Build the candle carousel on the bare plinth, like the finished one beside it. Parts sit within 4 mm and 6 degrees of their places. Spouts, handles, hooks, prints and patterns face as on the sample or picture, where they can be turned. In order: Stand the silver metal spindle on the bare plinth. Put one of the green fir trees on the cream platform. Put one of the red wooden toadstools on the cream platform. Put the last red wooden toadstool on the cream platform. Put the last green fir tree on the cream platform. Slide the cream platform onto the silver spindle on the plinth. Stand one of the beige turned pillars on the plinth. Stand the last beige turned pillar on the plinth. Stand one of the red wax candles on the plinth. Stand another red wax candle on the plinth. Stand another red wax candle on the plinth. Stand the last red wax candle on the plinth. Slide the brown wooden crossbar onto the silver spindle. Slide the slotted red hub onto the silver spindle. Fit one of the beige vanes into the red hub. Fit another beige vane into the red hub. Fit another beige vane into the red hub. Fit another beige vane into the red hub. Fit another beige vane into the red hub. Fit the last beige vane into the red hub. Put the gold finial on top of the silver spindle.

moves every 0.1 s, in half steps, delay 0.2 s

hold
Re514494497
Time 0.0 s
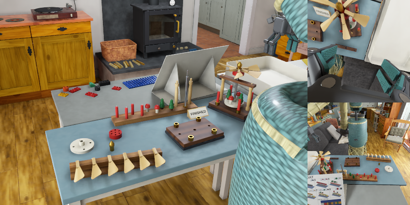C527 R633596560500600500593501537112e594494456

Re536486494
Re549480491
Re543484492
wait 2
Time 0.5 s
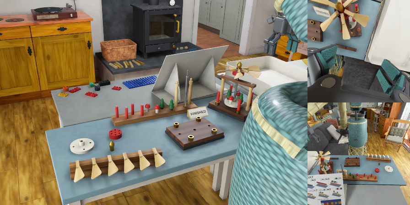C527 R633596560499600500593501537112e602490454

hold
B495500500
B483500500
B468500500
B456500500
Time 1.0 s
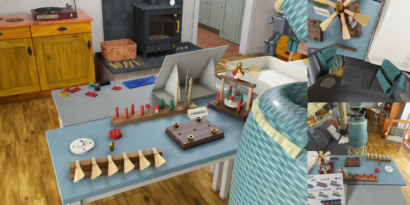C527 R634596556500600499593501537112e604490451

B448500501
B444500501
B444500501
B450500500
B460500500
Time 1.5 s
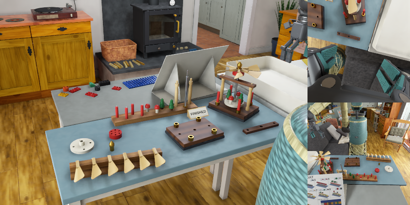C527 R644595531500600500593501537112e614490425

B474500500
B489500501
B498500507
B500500520
R496498499 B500500535
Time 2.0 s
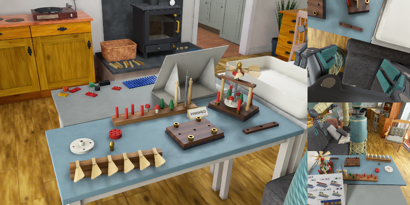C527 R647596521499600500592501538112e618490414

B501500547
R496500501 B501500557
R497502503 B500500566
B500500571
B500500572
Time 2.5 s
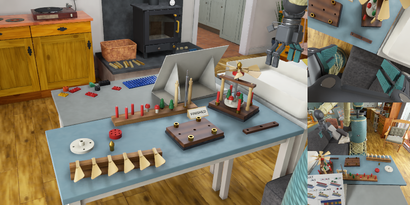C527 R612596525500600499584501555112e604490415

B500500570
B500500566
B500500558
B500500548
B500500536
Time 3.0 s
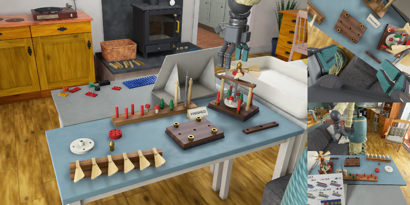C527 R565595519500600499567500574112e585491411

R504500499 B500500522
B500500509
R504498501
hold
R500500500
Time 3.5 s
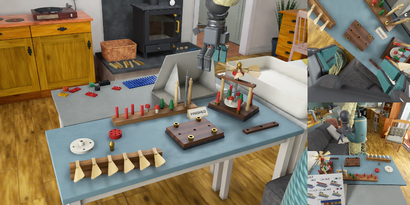C527 R552595515500600500561500579112e580490409

hold
hold
R500486500
R499476504500498500500
R490482531500492500500
R481498560500486500460
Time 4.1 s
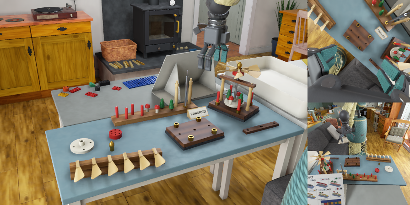C527 R552594516500600500561501579112e581490408

R472522584500480500460
R468534595500476500460e488528601
R468536597500476500460e484534604
R466536598502476500460e488538603
R466538598502474502467e492542600
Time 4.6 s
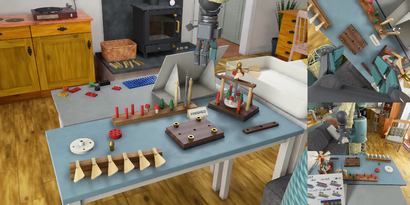C527 R546597536500600499546501589060e579496432

R468538595502474502500
R468536597502476500500
R468538595500476500500
R470540585500478502500
R475542571502482502500
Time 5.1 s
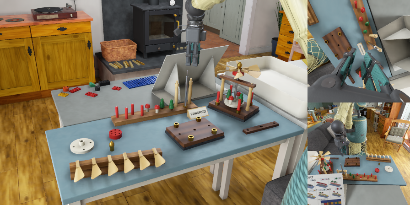C527 R537607562501600499524501597025e577510460

R484536540502488502500
R492528512
R500514498
hold
hold
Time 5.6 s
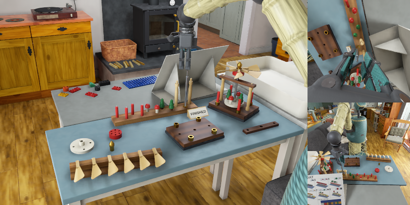C527 R533617575500600499513501599025e576518471

hold
hold
hold
R497498497
hold
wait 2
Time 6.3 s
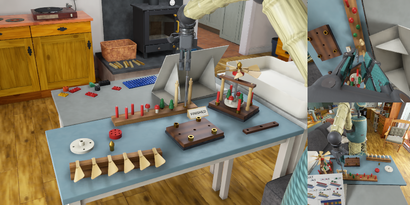C527 R533617575500600499513501599025e576518470

R500508500
R500518500e490508502
R500532502
R500542502
R502546502
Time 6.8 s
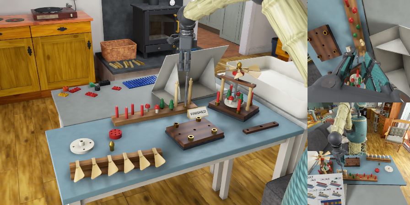C527 R533620575500600499513501599025e574520471

R500544500
R500532498
R500520498
R500510498
hold
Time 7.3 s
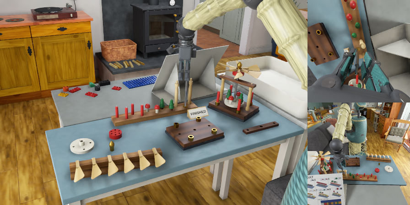C527 R533631575500600499513501599025e573523474

hold
R500498500500500500475
hold
hold
R500498498
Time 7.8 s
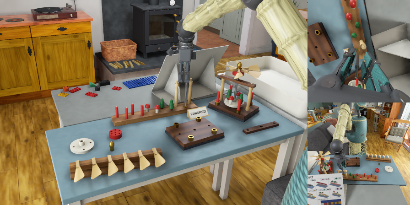C527 R533632575500600499513501599013e573523474

hold
hold
R500488498
R500474498
R500450498
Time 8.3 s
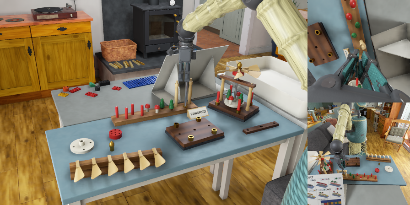C527 R533631575500600499513501599010e573523474

R501430496
R502420479e507466466
R503428458
R505460431
R509494412
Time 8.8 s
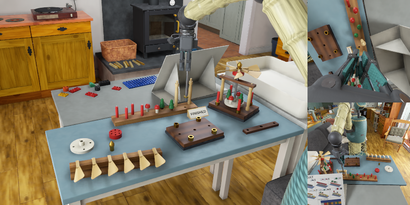C527 R533614571500600499513501599010e576515466

R509510404
R507512402
R507512402e500464428
R509512402
R509510402
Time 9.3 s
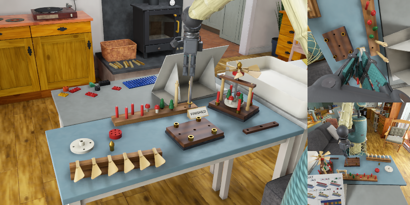C527 R535615545500600500513500599010e578502447

R510512406
R506518417
R504524436
R502526463
R501522487500500500500
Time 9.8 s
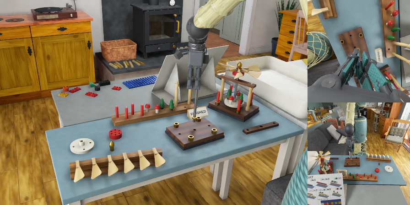C527 R538621521500600500513500599010e579495431

R500512500
R500504500
hold
hold
hold
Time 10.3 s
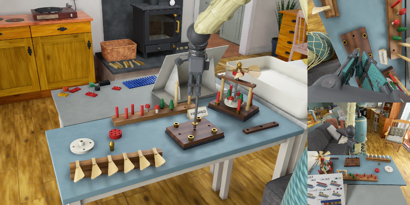C527 R538624520500600500513500599010e579496431

hold
hold
R500500500
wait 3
R502504500
R502508500e492504502
R502512500
